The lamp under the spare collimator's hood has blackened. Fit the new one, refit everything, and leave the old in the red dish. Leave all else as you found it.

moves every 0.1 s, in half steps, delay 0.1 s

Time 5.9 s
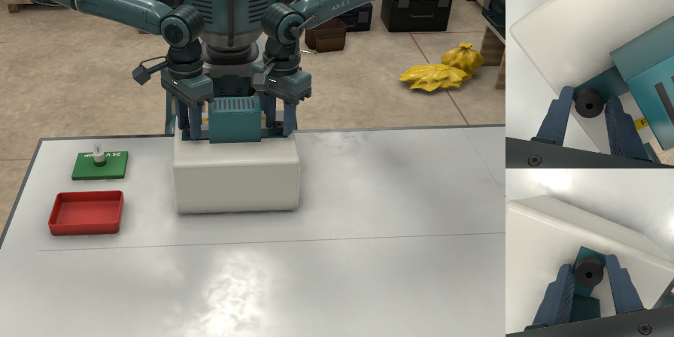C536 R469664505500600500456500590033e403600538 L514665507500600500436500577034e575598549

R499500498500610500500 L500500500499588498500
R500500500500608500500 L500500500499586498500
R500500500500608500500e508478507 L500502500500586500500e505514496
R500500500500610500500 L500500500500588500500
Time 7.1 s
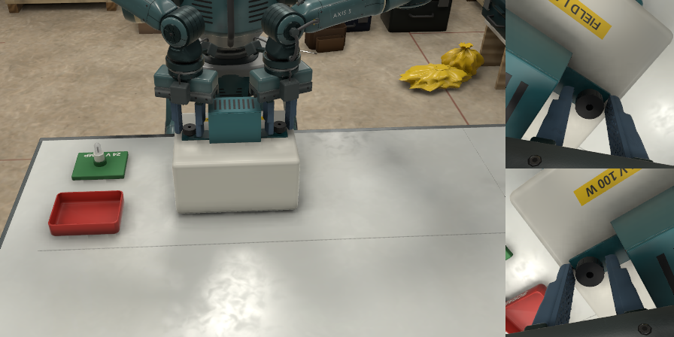C536 R469664505500600500590500456033e410585544 L514665507500600500596500526034e578606547

R500500500500610500500e504492505 L500500500500588500500e502508499
R500500500500608500500e498500501 L500500500500586500500
R500500500500608500500 L500500500500586500500
R500500500500610500500 L500502500500588500500
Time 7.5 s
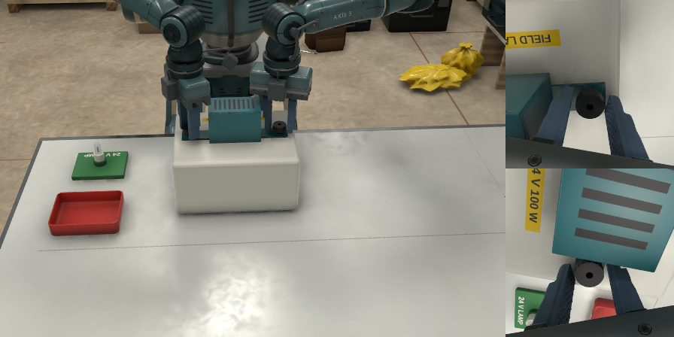C536 R469664505500600500528500404033e411584544 L514665507500600501592500461034e578609546

R500498500500594500484 L500500500498574501484e502504499
R500500500500518500500 L500500500498506501500
R500500500500434500500 L499498498500430500500
R500502500500398500500 L500500500502396499500e496488502
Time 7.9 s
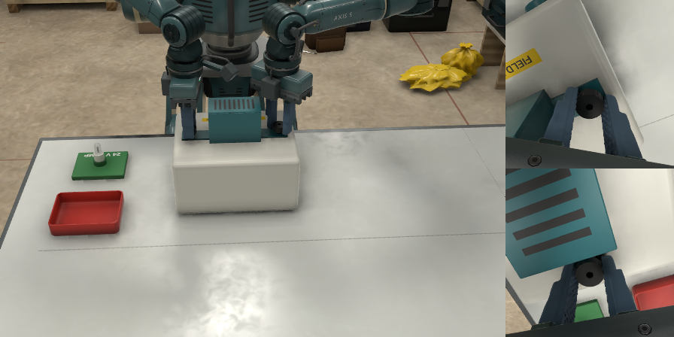C536 R469664505500600500513500401025e412583545 L514665507500600500590500456025e578609546

R500502500500390500500 L500500500500390500500
R500502500500390500500 L500500500500390500500e497484504
R500502500500390500490 L500500500501390502490
R500500500500390500500 L500500500501390502500e497484504
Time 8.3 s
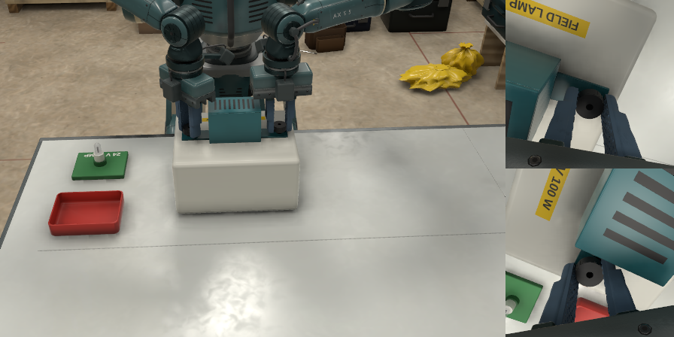C536 R469664505500600500582500443025e408589542 L514665507500600500593500537025e577606547

R500500500500390500500 L500500500501390502500
R500502500501392502500 L500500500501392502500
R500502500501392502500 L500500500501392502500e498484505
R500502500501390502500 L500500500499390503500
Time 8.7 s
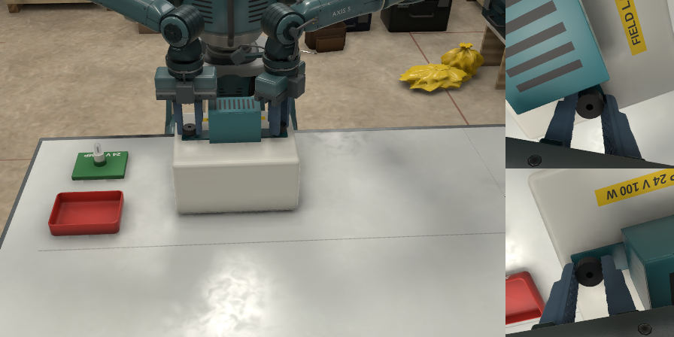C536 R469664505500600500597500522025e405594540 L514665507500600500535500594025e576602547

R500502500501392502500 L500500500498392501500e498484505
R500502500501392502500 L500500500500392500500
R500502500500392500500 L500500500500392500500e496480506
R500502500500390500500 L500500500498390501500
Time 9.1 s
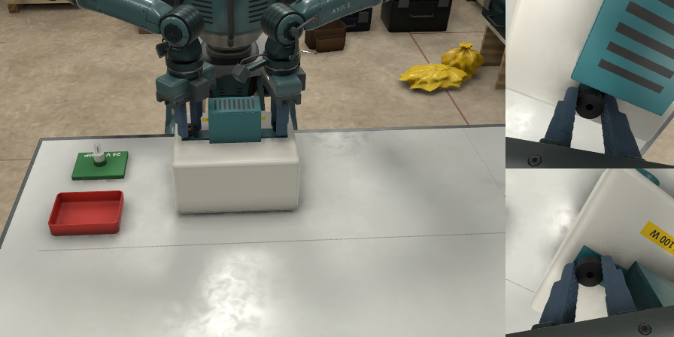C536 R469664505500600500550500587025e403599539 L514665507500600500455500589025e575599548

R500502500500392500500e498512496 L501500502498392501500e495478507
R500502500500392500500 L501500502500390500500
R500502500500392500500 L501500502501392502500e490478507
R500502500500390500500 L501500502501392502500
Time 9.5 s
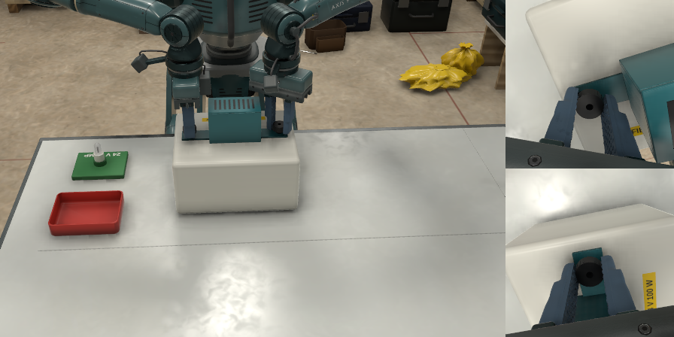C536 R469664505500600500470500595025e402603538 L514665507500600500404500528025e574594550

R500502500500390500500 L501500502501390502500
R500502500500392500500 L501500502501390502500e488476508
R500502500500392500500 L501500502501392502500
R500502500500390500500e499508498 L501500502501392502500
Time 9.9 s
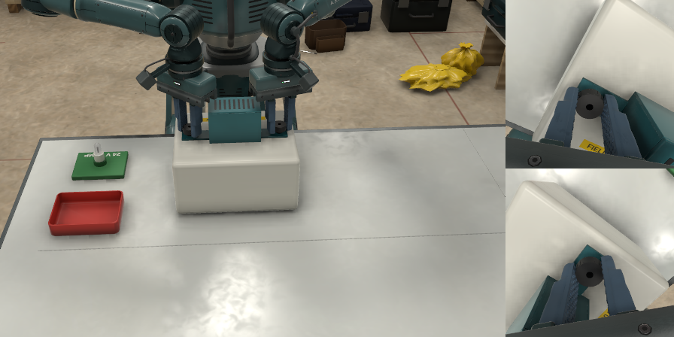C536 R469664505500600500409500542025e402607537 L514665507501600500415501448025e571589551

R500502500500390500500 L498500501501392502500
R500502500500390500500 L498500501501390502500
R500502500500394500500 L498500501499392503500
R500502500500392500500 L500500500499392503500
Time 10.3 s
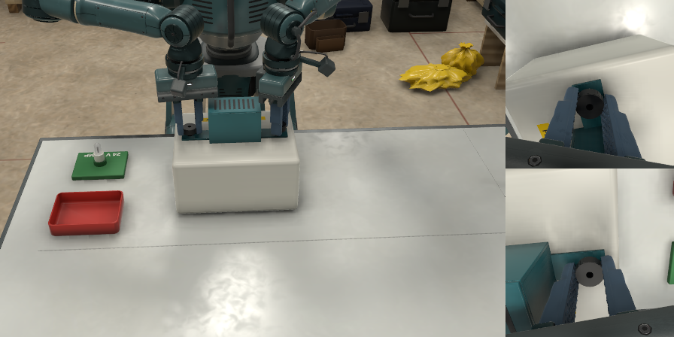C536 R469664505500600500408500462025e402609536 L514665507500600500481501402025e568585553

R500502500499398498500e497506499 L500500500498398501500
R500502500499436498500 L500500500500436500500
L500500500500478500500
R500502500500496500500
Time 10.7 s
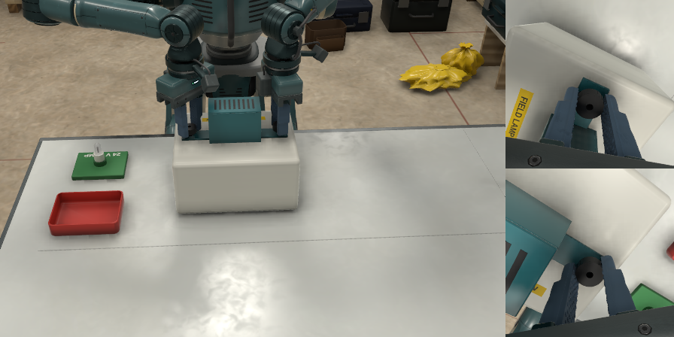C536 R469664505500600500436500423025e401610536 L514665507500600501529500404025e566582554

hold
hold
R500502500500546500510 L500500500500546500510
R500502500500592500508 L500500500500592500508
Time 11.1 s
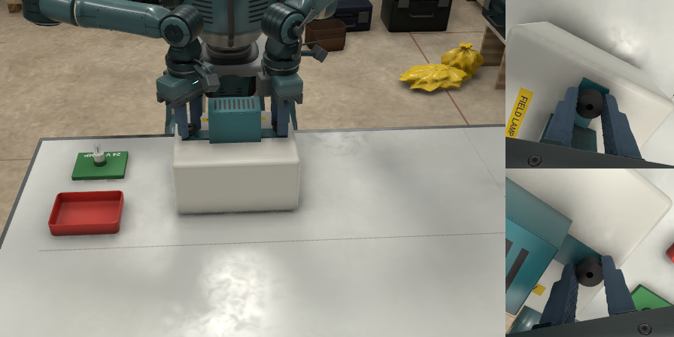C536 R469664505500600500428500431025e401610536 L514665507500600501516501401027e567583553

R500502500500610500500 L500500500500608500500
R500498500500610500500e502484504 L500500500500608500500e518524491
R500498500500610500500 L500500500500608500500
R500498500500610500500 L500500500497608499500
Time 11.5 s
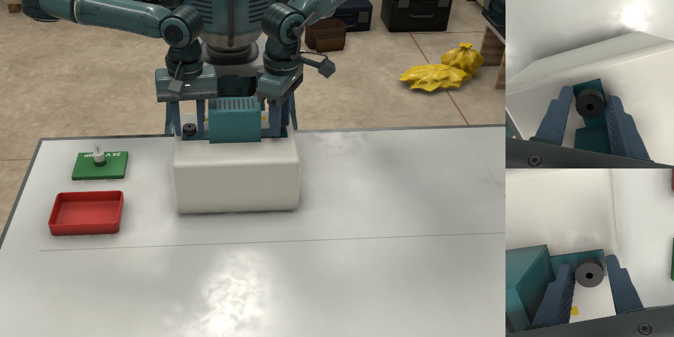C536 R469664505500600500400500508033e402607537 L514665507500600501438501421033e571590551

R500502500500606500500 L500502500500606500500e513520494
R502500499500608500500 L500500500500608500500
R500500500500608500500e503480505 L499500498500608500500
R500500500500608500500 L500502500499608498500
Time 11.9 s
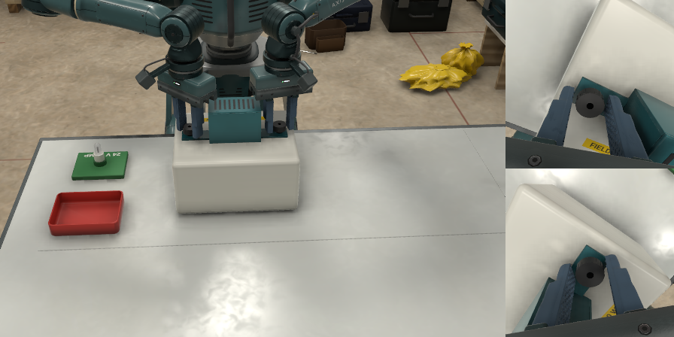C536 R469664505500600500438500578033e402604537 L514665507500600500400500491033e574595550

R500500500500608500500 L500500500499606498500e507516497
R500500500500610500500 L498500501500608500500
R500498500498608501500 L500500500500608500500e507516497
R500500500498608501500 L500500500500608500500
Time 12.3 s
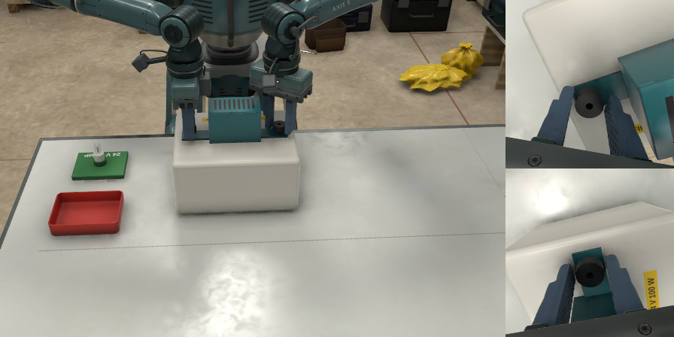C536 R469664505500600500516500599033e403601538 L514665507500600500426500567033e576599549

R500500500499606498500e505480506 L500500500499608498500
R500500500499610498500 L500500500499610498500
R500500500500608500500 L500500500500608500500e505514497
R500500500500606500500 L500500500500606500500
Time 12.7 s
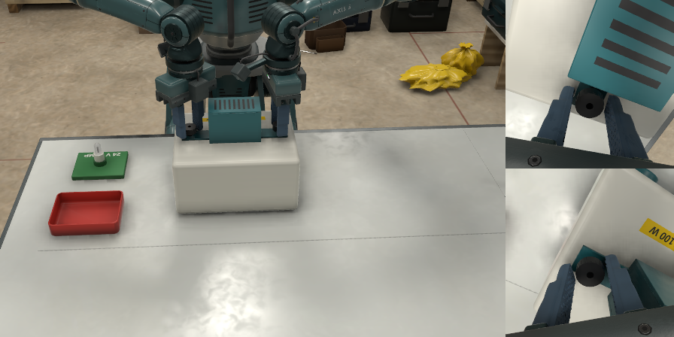C536 R469664505500600500583500556033e404597540 L514665507500600500498500600033e577603548

R500500500500608500500 L500500500500608500500e503512496
R500500500500610500500 L500502500499610498500
R500500500500608500500e511474510 L500500500497608499500
R500500500500608500500 L500500500500608500500
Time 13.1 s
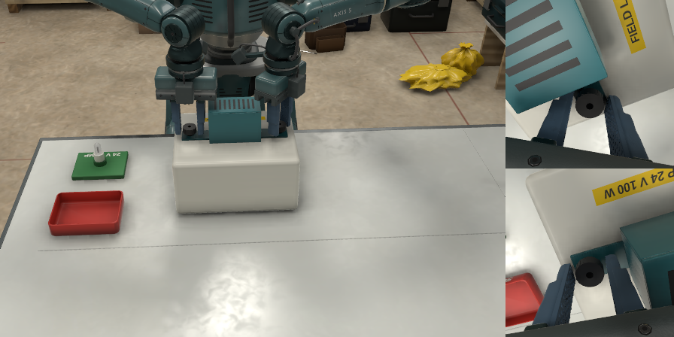C536 R469664505500600500597500477033e406592541 L514665507500600500572500569033e578606547

R500498500500608500500 L500500500500608500500e501510497
R500500500500608500500 L500500500500606500500
R500500500500608500500 L500500500499606498500
R500500500500608500500 L500500500499608498500e502508499
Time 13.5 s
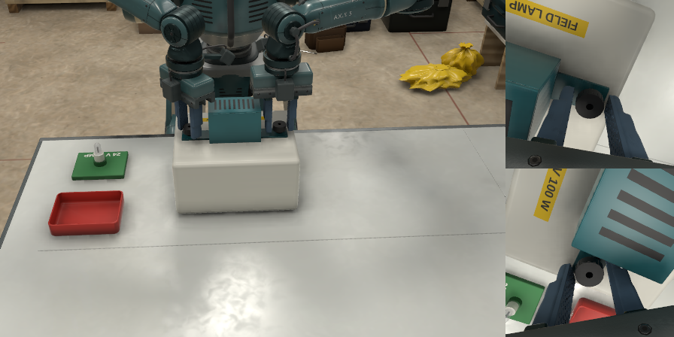C536 R469664505500600500549501413033e409587543 L514665507500600500600500495033e578609546

R500500500499608498500 L500500500500608500500
R498500501500594500486e518474514 L500500500500594500486
R500500500500518500500 L500500500500518500500
R502498499500436500500 L500500500500436500500e498492501
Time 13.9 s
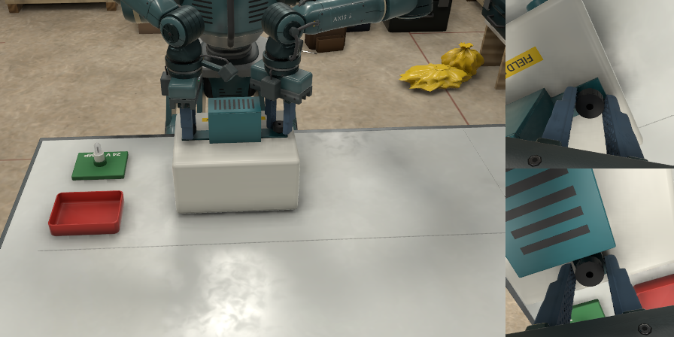C536 R469664505500600500498500400025e412583545 L514665507500600500584500445026e578611546

R500500500500398500500 L500500500500398500500
R500500500500392500500 L500500500501392502500e499486503
R500500500500392500492 L500500500501392502492
R500500500500392500500 L500500500500392500500e497484504
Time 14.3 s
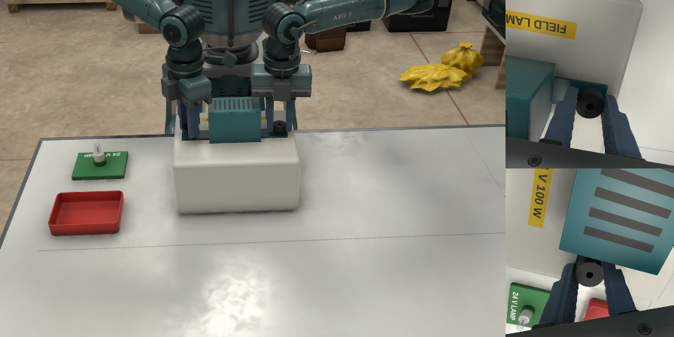C536 R469664505500600500570500428025e408588542 L514665507500600500598500521025e578608546

R500500500500390500500 L500500500500390500500
R500500500500390500500 L500500500501390502500
R500500500500394500500 L500500500501394502500e497484504
R500500500500392500500 L500500500500392500500
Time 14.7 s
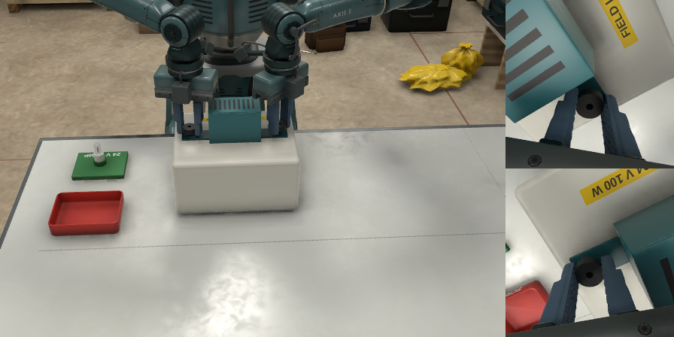C536 R469664505500600500600500503025e405594540 L514665507500600500551500586025e577605547

R500500500500392500500e495516494 L500500500500392500500
R500500500500392500500 L500500500500392500500
R500500500500392500500 L500500500500392500500e495482504
R500500500500390500500 L500500500500390500500
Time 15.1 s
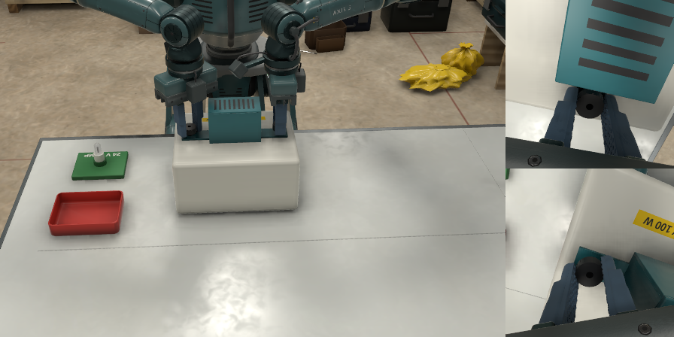C536 R469664505500600500566500575025e404598539 L514665507500600500472500596025e576601548

R500500500498392501500 L500500500500392500500e496482506
R500500500498392501500 L500500500500392500500
R500500500500392500500 L500500500498392501500e495478507
R500500500500392500500 L500500500499392503500
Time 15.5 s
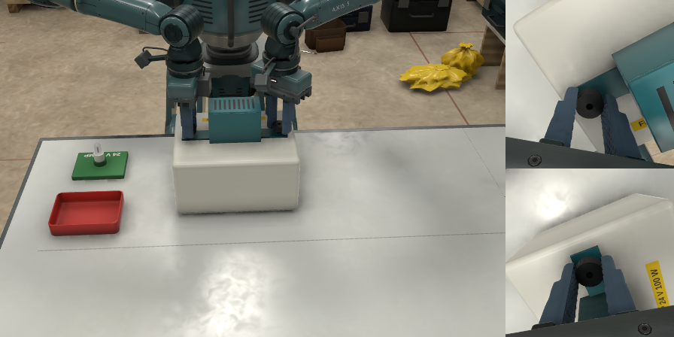C536 R469664505500600500490500599025e402603538 L514665507500600500411501545025e575597549

R500500500498392501500e498512496 L500500500501390502500
R500500500498392501500 L500500500501392502500
R500500500500392500500 L500500500501392502500e490476507
R500500500500392500500 L500500500501392502500
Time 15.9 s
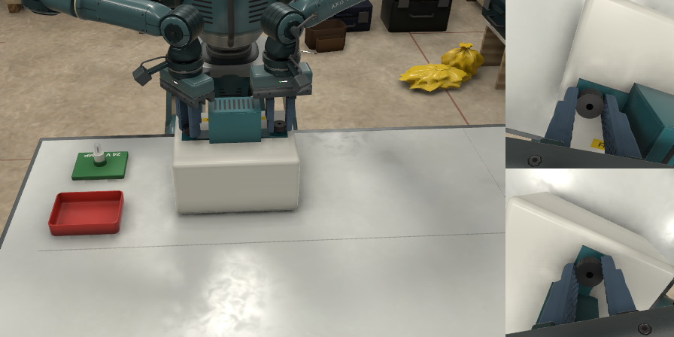C536 R469664505500600500420500560025e402606537 L514665507501600500406501465025e573593550

R500500500500392500500e499510498 L500500500501392502500
R500500500500392500500 L500500500501392502500e486476509
R500500500500390500500 L500500500500390500500
R500500500500392500500 L500500500500392500500
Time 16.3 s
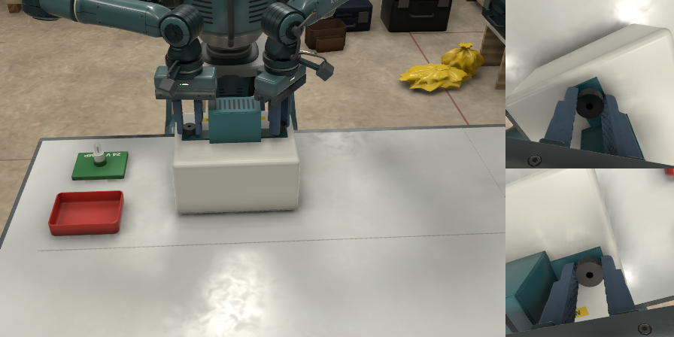C536 R469664505500600500402500483025e401608536 L514665507500600501462501408025e570588552

R500500500500392500500 L500500500498392501500e485476510
R500500500500398500500 L500500500498400501500
R500500500500438500500 L500500500500438500500
R500500500500478500500
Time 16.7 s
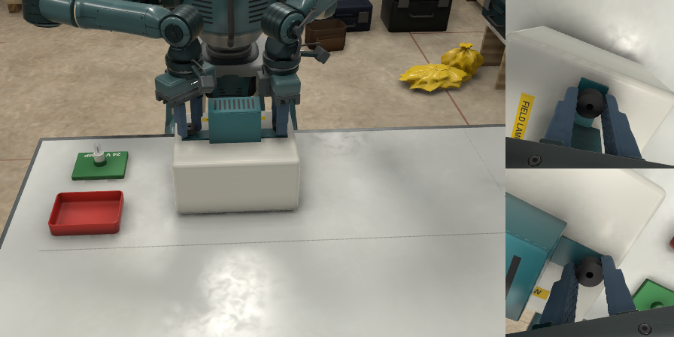C536 R469664505500600500432500426025e401611536 L514665507500600501525500403025e568584553

hold
hold
R500500500500546500510e501490502 L500500500500546500510e505506497
R500500500500592500508 L500500500500592500508
